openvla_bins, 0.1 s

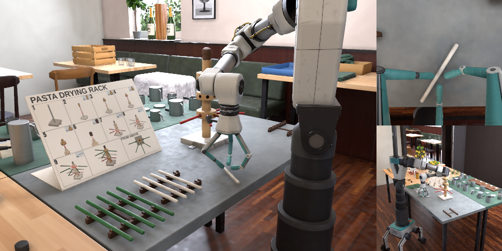R 130 157 1106, 1 96 29, 96 -9 28, 25, tips 0 -19 167, 16 10 167, -16 10 168. Base. Camera 470, -1 -96 -29

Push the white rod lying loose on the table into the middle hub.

127 130 128 128 128 128 26 128 130 128 126 127 128 130 127 128 128 128 128
